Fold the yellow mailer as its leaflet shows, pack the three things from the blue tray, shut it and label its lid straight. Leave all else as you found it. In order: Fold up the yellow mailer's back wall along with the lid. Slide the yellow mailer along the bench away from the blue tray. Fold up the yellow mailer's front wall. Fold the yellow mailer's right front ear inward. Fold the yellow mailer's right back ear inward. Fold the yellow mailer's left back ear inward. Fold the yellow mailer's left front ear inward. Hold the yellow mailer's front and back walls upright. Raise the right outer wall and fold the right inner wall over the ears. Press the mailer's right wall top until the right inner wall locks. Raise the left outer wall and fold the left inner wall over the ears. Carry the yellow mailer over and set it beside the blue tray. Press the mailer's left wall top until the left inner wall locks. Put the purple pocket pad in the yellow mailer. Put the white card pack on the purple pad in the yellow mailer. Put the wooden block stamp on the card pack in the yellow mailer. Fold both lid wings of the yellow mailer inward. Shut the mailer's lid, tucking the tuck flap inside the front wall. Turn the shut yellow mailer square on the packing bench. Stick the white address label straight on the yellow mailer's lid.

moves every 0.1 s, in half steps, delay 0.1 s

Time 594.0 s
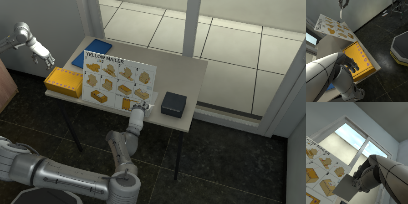C552 R479777459529547584516412544000t517543634i524554635m506556635r489550630e474728332 L335790544474596506407474526059t512487634i525412636m507411635r488411631e259751495

R389498534t498515494
R389498534t498515494
R391498533t498515494e497544554
R393498532t498515494e493546561
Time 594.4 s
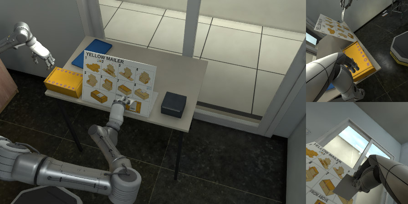C552 R459777465529547584516412544000t517543634i524554635m506556635r489550630e474735339 L335790544474596506407474526059t512487634i525412636m507411635r488411631e259751495

R391498533t498515494e488552565
R391498533t497515494e483558569
R391496533t497515495
R392498530t497515495
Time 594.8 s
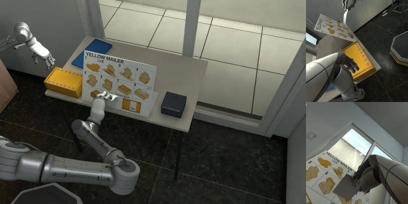C552 R436777473529547584516412544000t517543634i524554635m506556635r489550630e472746352 L335791544474596506407474526059t512487634i525412636m507411635r488411631e259751495

R390498531t497515494
R391498533t497515494
R393498532t497515494
R393498532t497515494e442554583
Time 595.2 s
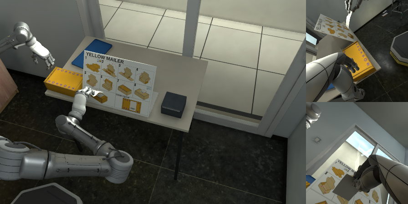C552 R412777480529547584516412544000t517543634i524554635m506556635r489550630e464760368 L334790544474596506407474526059t512487634i525412636m507411635r488411631e259751495

R393498532t496515494e435550583
R392498530t496515494e428548580
R392498530t496515495e422544575
R395496532t496515495e419536572
